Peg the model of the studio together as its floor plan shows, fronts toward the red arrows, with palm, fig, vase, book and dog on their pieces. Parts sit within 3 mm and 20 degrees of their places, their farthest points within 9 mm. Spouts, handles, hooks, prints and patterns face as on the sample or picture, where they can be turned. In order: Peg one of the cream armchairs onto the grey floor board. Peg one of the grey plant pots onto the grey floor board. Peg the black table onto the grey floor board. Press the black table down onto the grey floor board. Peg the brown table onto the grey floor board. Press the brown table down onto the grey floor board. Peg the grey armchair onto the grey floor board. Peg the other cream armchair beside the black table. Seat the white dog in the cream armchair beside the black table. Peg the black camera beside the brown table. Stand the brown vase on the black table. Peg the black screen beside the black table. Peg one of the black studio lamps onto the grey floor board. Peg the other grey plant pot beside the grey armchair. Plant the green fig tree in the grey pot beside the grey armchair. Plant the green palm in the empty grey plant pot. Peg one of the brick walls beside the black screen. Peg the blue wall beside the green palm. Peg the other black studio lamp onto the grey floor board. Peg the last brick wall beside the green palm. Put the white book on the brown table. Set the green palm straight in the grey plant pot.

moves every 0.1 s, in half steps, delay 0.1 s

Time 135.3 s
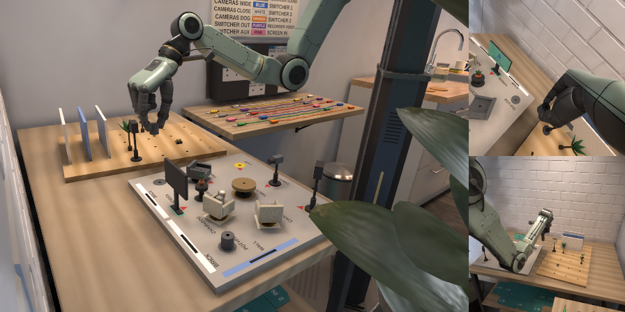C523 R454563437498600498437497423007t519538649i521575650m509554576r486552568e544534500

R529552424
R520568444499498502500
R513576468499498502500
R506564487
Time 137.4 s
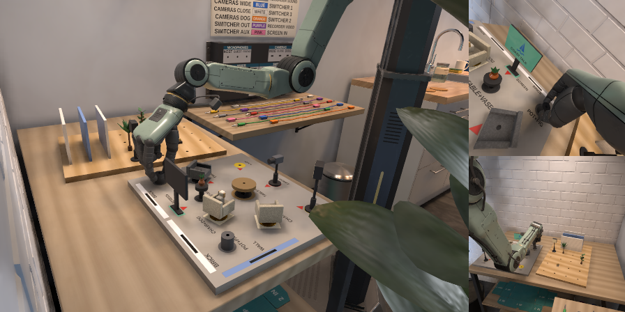C523 R458587424498600497438497421007t519538649i521574650m509554576r486552568e547534497

R500512500
hold
R502512501
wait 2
R500510500t501508498i501493498
R500508500t500501500i500499500
R502506501t500499500i500501500
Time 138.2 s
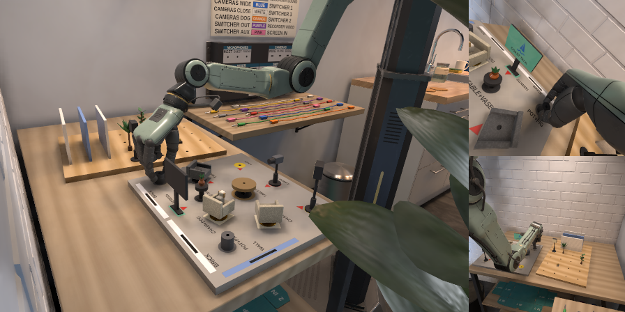C523 R458587424498600497438497421008t519537649i521575650m509554576r486552568e547534497

R502504501
R500502500t500499500i500501500
R500496500t500499500
R502478501t500495500i499505500m500500501r500500501
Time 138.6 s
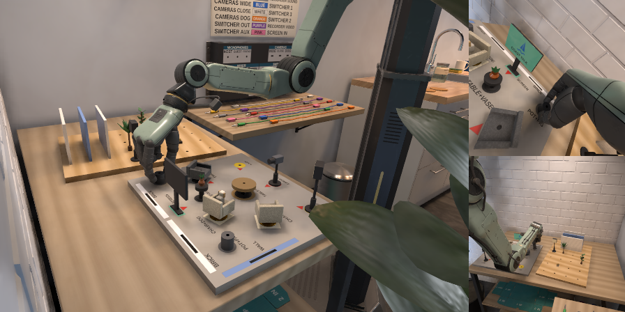C523 R459587424498600498438497421011t519536649i521577650m509554576r486552568e547534497

R499454502t500497500i499502500m500500502r500498503
R498430503500502500500t500495500i499505500r500498504
R496414510499506497500t500500499i500501500m500498507r500498506
R490412527497512493500i500499500m500499505r500499506
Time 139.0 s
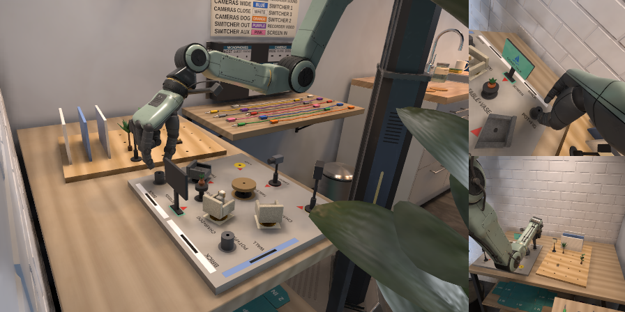C523 R458574425499600497437497423017t519531649i520582650m509554579r486550572e547534497

R482416548495518492500r500499506
R474434569492522490500t500501500m499498505r500499505
R471454585490524489500
R467476595490526489500m500499504
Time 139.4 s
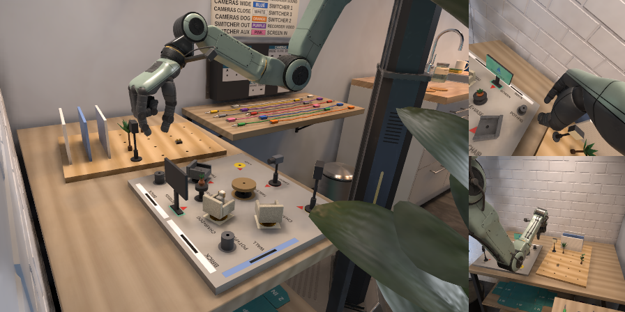C523 R454559438504600491425497434013t519533648i520580650m508551586r487549579e544534501

R467492599490526489500m500501502r500500501
R466500601489528491500m500501502
R467502599489530491500m500501502
R469502599486530492500m500501502
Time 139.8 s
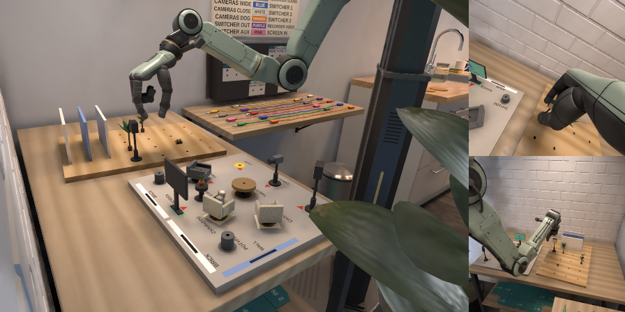C523 R446558460509598481413498451013t519533648i520580650m508551588r486549580e543535509

R469502599486530492500
R469502596487530494500
R470500594487530494500
R471502597487532494500
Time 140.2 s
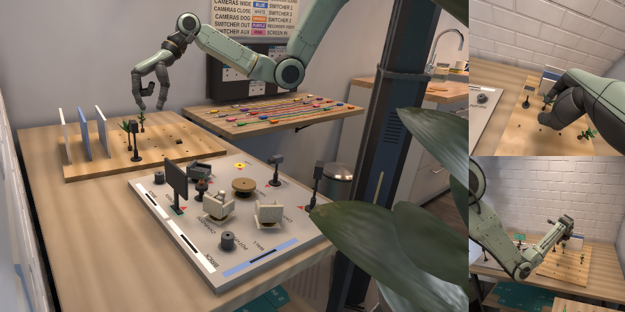C523 R440558481508594468404499473014t519533648i520579650m508552589r486549580e544535516

R471502597486532496500
R469502599485530498500
R469502599484528499500
R469504599486528500500
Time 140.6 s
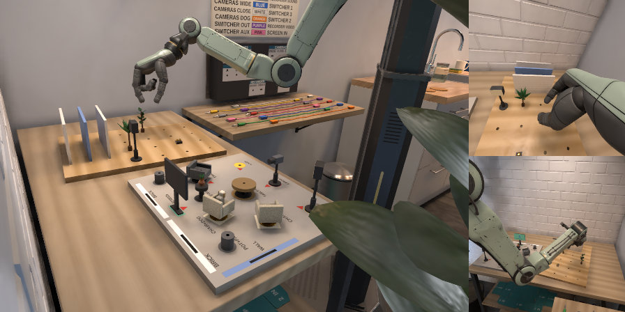C523 R432558504500589454400499498014t519533648i520579650m508552589r486549580e543535523

R472510598488528500500
R474522592488526500500
R476538581488522500500
R484558556490520501500
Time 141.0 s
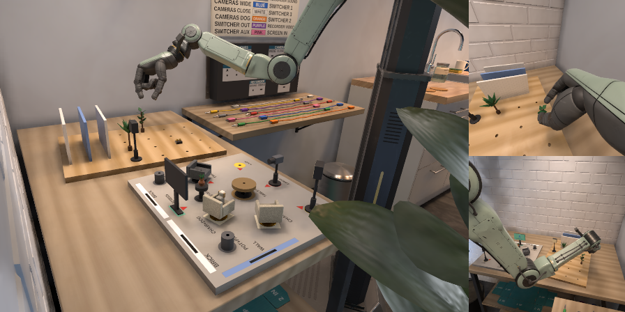C523 R426563521493584447401501514014t519533648i520579650m508552589r486549580e542534529

R493572531493518503500
R497580508496512502500
R499582494499508502500
R498564485
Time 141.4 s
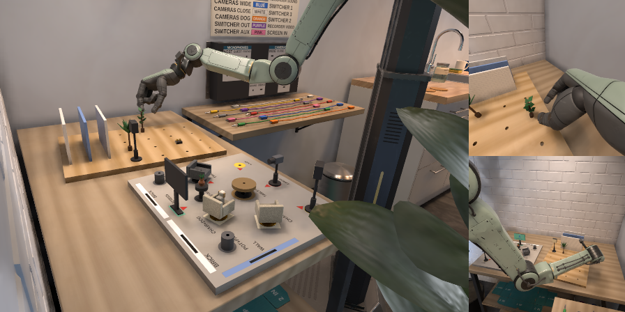C523 R425579525487582444403500524014t519533648i520579650m508552589r486549580e545535529

R497540479
R496518483
R501508491
hold
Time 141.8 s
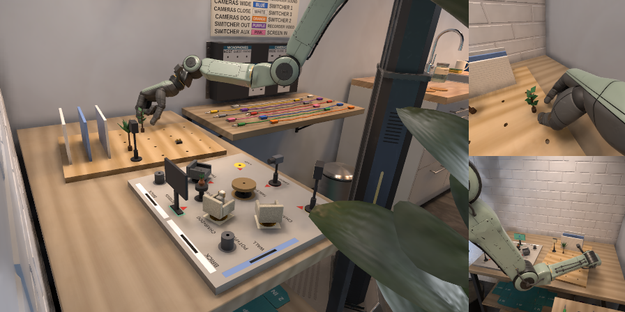C523 R424585522486582445403500524014t519533648i520579650m508552589r486549580e545535528

hold
hold
R498500499
R499502497
R496506488
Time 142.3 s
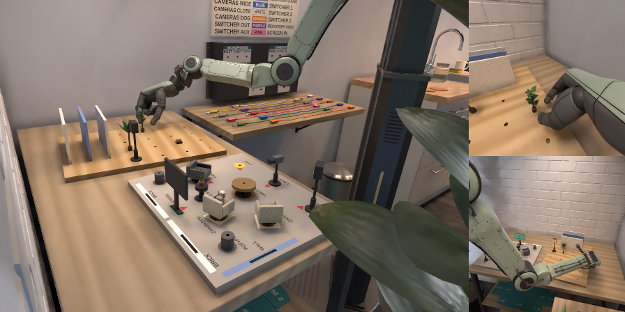C523 R424585522486582445403500524014t519533648i520579650m508552589r486549580e545535528

R493512477
R494514472
R494514475t500501500i500498500
R495510481
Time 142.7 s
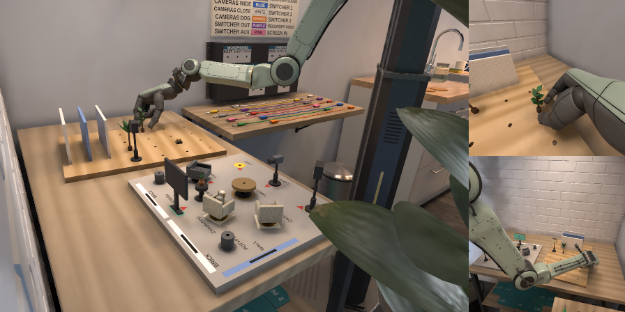C523 R423588517486582445403500524014t519533648i520579650m508552589r486549580e544535527

R497506486t501505499i501495499m500500499r500500499
Rt500502500i500498500m500501500r500499500
Rt500502500i500497500
Rt500505499i500495499m500500497r500500497
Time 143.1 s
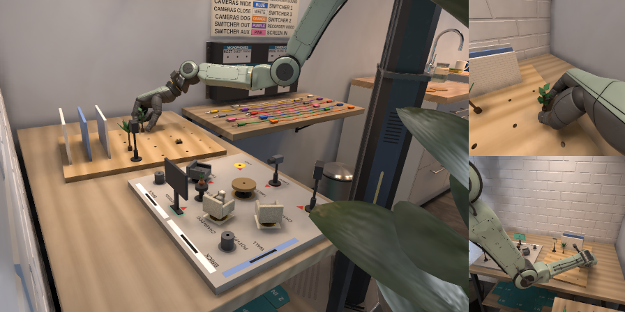C523 R422589515486582445403500524009t520536648i521576650m508553589r487548579e544535526

Rt500501500i500499500m500500501r500501500
Rt500503500i501497500r500500501
Ri500498501r500500502
Rt499502501
Rt500503500i500496500
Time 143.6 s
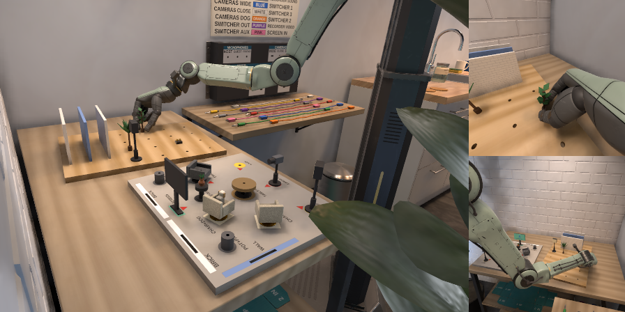C523 R422589515486582445403500524004t520539648i521572650m508553590r487548580e544535526

Rt500504500i501495500
Rt500505500i501495500
Rt500503499i500496499m500500499
Rt501508498i501493497m500500496r500500497
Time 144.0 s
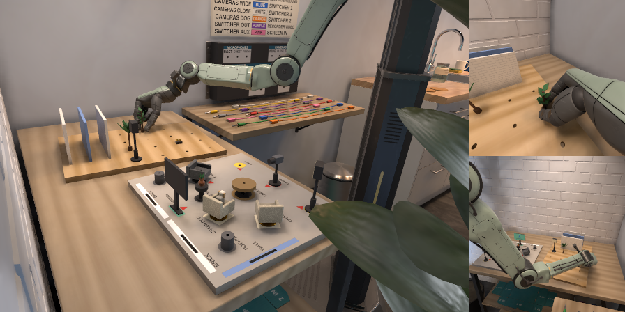C523 R422589515486582445403500524001t519541649i522569651m508553590r487548580e544535526

Rt501511496i502489495r500500496
Rm500500496
R500496500t502512496i502489496m500500496r500500497
R500480500t502512497m500500496r500500497
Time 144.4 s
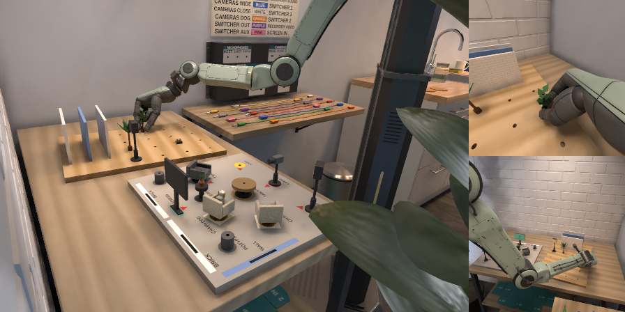C523 R422589515486582445403500524000t519542648i522568650m508553586r487548576e544535526

R502458497i501489497m500500496r500500497
R506434487m500500496r500501497
R509420475500498500500m500500496r500501497
R517422454
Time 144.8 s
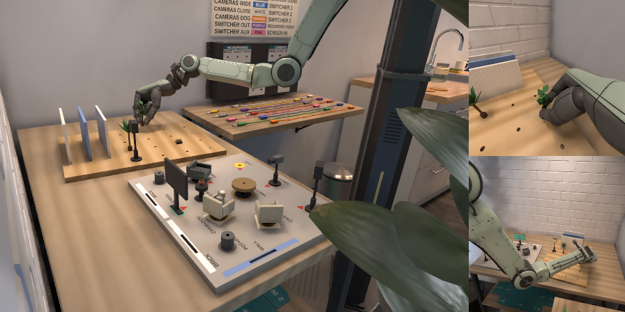C523 R423578513486582445403500524000t519542649i522569650m508553580r487549572e546536525

R527436434m500500497r500501497
R532454418500496500500
R535470409m500501497r500501498
R536480407498496499500
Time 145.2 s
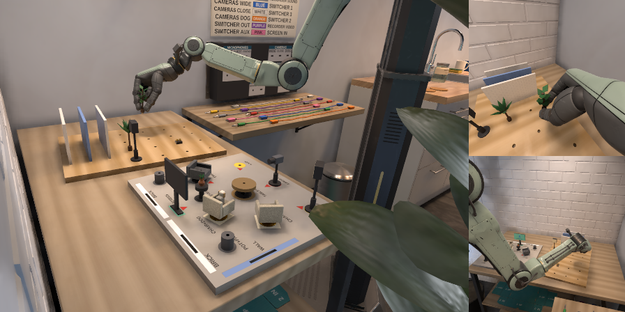C523 R429565498486583445403499523000t519542649i522568650m508553577r486550569e552538520

R538486408498496499500r500501499
R536486407498496499500
R536484407498496499500
R536484407499496502500
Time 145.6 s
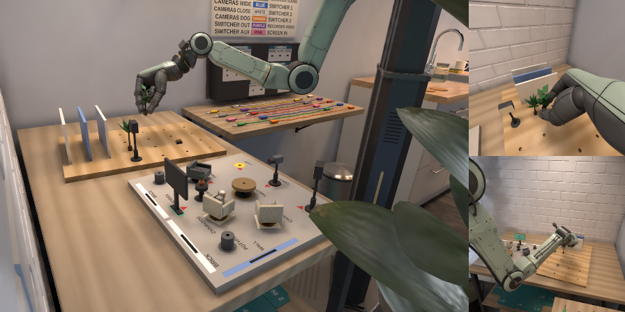C523 R437562478488582445402500521000t519542649i522568650m508554575r486551568e557540515

R538484408499496502500
R537484405498496499500
R536484407498496499500
R536486407498496499500
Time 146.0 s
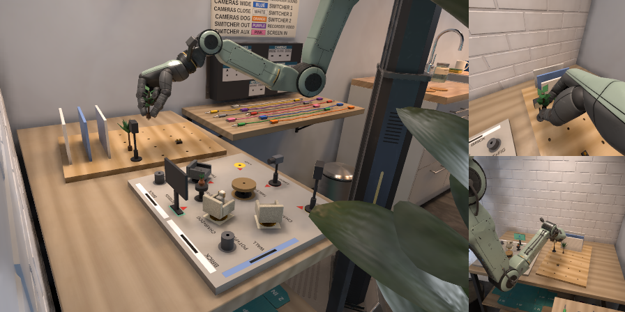C523 R446558457489582444402500518000t519542649i522568650m508554575r486551568e561540511

R536488407498496499500
R536498407500496500500
R536512412500496500500
R530538425t502509497
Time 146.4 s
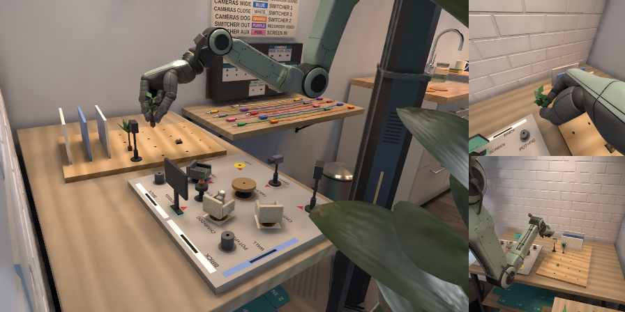C523 R454557437491582444401500516000t520545648i522565649m508554575r486551568e561540506

R524560442498498499500
R516578463
R509580482499498502500i501492497
R503566495
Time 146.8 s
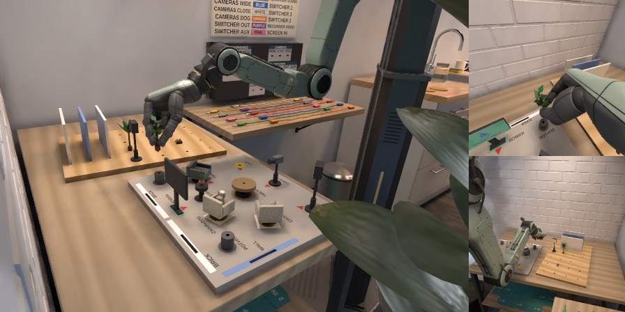C523 R458571425492582444401500515000t520546648i522565649m508554575r486551568e564540505

R500546500
R499524502
R501508503
R501502503
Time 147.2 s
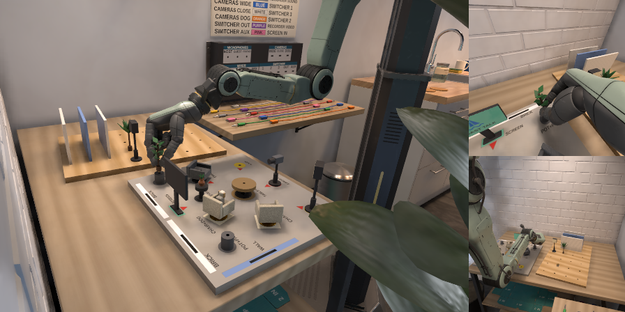C523 R459579425491582443401499514000t520546648i522565649m508554575r486551568e564541506

hold
hold
R499500502495500497500
R499500502490500496500
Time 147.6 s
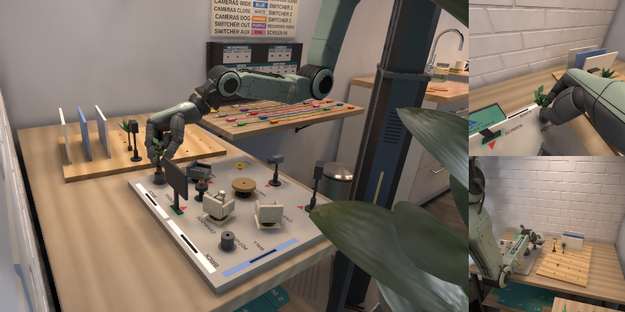C523 R459579425492581442401501514000t520546648i522565649m508554575r486551568e564541506

R500500504489500498500
R500498504489500498500
R498498503489500498500
R499500502489500498500
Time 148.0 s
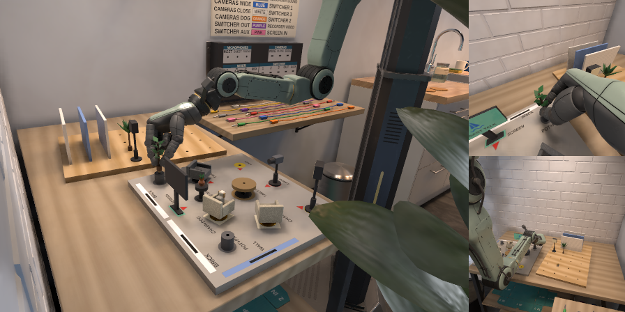C523 R458579425493576436401503514000t520546648i522565649m508554575r486551568e565541507

R501502503489500498500
R500500504489500498500
R501504503
R500506500
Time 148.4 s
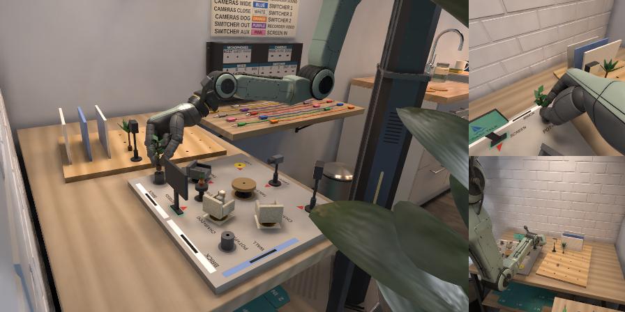C523 R458579426495572431401506514000t520546648i522565649m508554575r486551568e566541509

R501508498
R500508500
hold
hold
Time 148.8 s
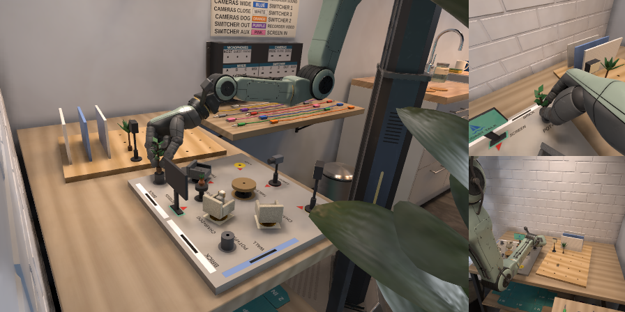C523 R458580426494572431401505514000t520546648i522565649m508554575r486551568e566541508

hold
hold
R501506498t501512496i502489496
R501508498
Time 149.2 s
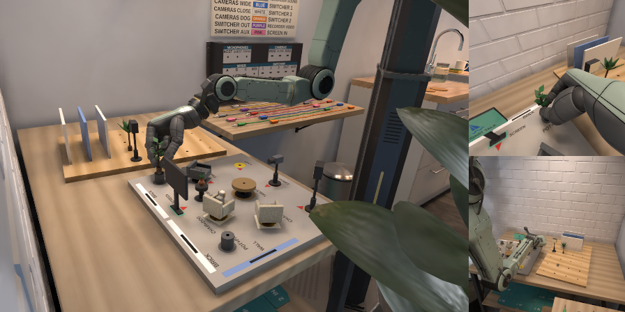C523 R458581426494572431401505514000t521546648i522565649m508554575r486551568e566541508

R500508500t501513496
hold
R500506500
R500506500
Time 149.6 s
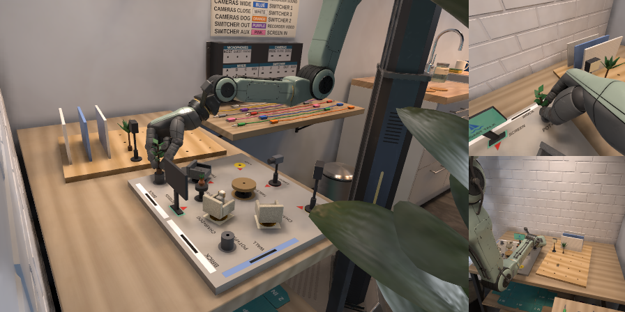C523 R458581426494572431401505514000t521546648i522565649m508554575r486551568e566541508

R500506500
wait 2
Rt501506498i501494498
R500504500t500501500i500500501
R500502500t500499500i500501500
hold
R501502498t500499499i500501499
